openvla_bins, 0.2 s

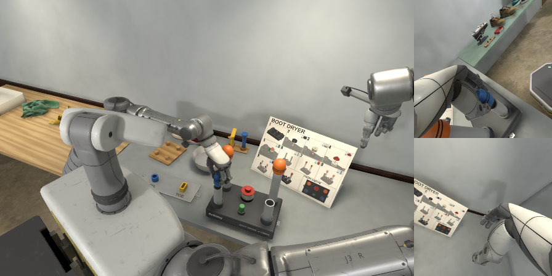R 483 -4 784, 2 80 60, 74 -41 53, 69, tips 12 8 134, 26 93 135, 7 94 135, -11 43 71. L 43 164 1060, 2 80 60, -71 -41 57, 27, tips 15 -31 133, 25 -74 135, 6 -74 135, -11 -47 60. Base. Camera 993, -1 -80 -60

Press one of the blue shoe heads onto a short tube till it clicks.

128 128 128 128 128 128 171 128 128 128 128 128 128 128 128 128 128 128 128 128 130 130 128 127 129 32 128 128 128 128 128 128 128 128 128 128 128 128 128 128 128
